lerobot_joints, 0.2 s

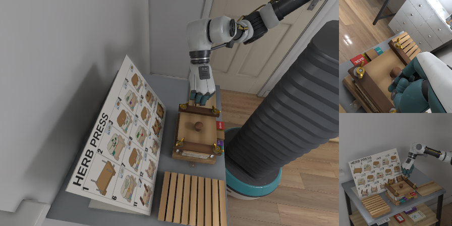R joints 15 33 99 63 -87 -47, 460 -311 157, 0 0 -100, 54 84 0, 0, tips 21 44 80, 18 45 124, 7 44 74, -10 41 66, -22 39 60. Torso joints 460. Base. Camera 841 -141 608, -46 -37 -80, -70 71 8
{"j1.pos": 14.5, "j2.pos": 32.7, "j3.pos": 99.0, "j4.pos": 62.7, "j5.pos": -87.4, "j6.pos": -47.1, "grip.pos": 0, "thumb_x.pos": 20.9, "thumb_y.pos": 43.7, "thumb_z.pos": 80.4, "index_x.pos": 17.6, "index_y.pos": 45.4, "index_z.pos": 123.7, "middle_x.pos": 6.5, "middle_y.pos": 43.6, "middle_z.pos": 74.4, "ring_x.pos": -10.0, "ring_y.pos": 40.5, "ring_z.pos": 66.2, "little_x.pos": -22.5, "little_y.pos": 38.6, "little_z.pos": 60.1, "t1.pos": 460.4, "forward.pos": 0.0, "left.pos": 0.0, "turn_left.pos": 0.0}

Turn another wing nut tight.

{"j1.pos": 13.9, "j2.pos": 30.8, "j3.pos": 102.1, "j4.pos": 66.8, "j5.pos": -96.1, "j6.pos": -57.4, "grip.pos": 0, "thumb_x.pos": 21.3, "thumb_y.pos": 44.2, "thumb_z.pos": 80.2, "index_x.pos": 17.6, "index_y.pos": 47.4, "index_z.pos": 124.7, "middle_x.pos": 6.5, "middle_y.pos": 43.0, "middle_z.pos": 75.0, "ring_x.pos": -10.0, "ring_y.pos": 40.1, "ring_z.pos": 66.8, "little_x.pos": -22.5, "little_y.pos": 38.6, "little_z.pos": 60.2, "t1.pos": 460.4, "forward.pos": 0.0, "left.pos": -0.1, "turn_left.pos": 0.0}
